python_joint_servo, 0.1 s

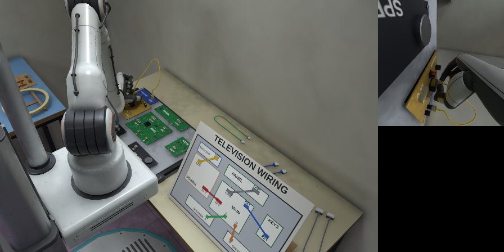R joints -57 48 127 32 -76 -45, 460 463 54, 85 9 -52, -5 99 9, 0, tips 25 51 154, 26 82 157, 9 64 89, -14 61 79, -31 59 72. Torso joints 585. Base. Camera -142 -636 967, 47 57 -67, 77 -64 0
arm.servo_j([-0.991, 0.835, 2.220, 0.566, -1.322, -0.792])
arm.gripper.move(0.000)
arm.move_thumb(0.025, 0.051, 0.154)
arm.move_index(0.026, 0.082, 0.157)
arm.move_middle(0.009, 0.064, 0.089)
arm.move_ring(-0.014, 0.061, 0.079)
arm.move_little(-0.031, 0.059, 0.072)
torso.move(0.585)
base.move(0.000, 0.000, 0.000)

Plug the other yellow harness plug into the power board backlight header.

arm.servo_j([-0.992, 0.835, 2.220, 0.569, -1.323, -0.793])
arm.move_thumb(0.027, 0.064, 0.148)
arm.move_index(0.029, 0.067, 0.149)
arm.move_middle(0.009, 0.064, 0.090)
arm.move_ring(-0.014, 0.062, 0.079)
arm.move_little(-0.031, 0.059, 0.073)
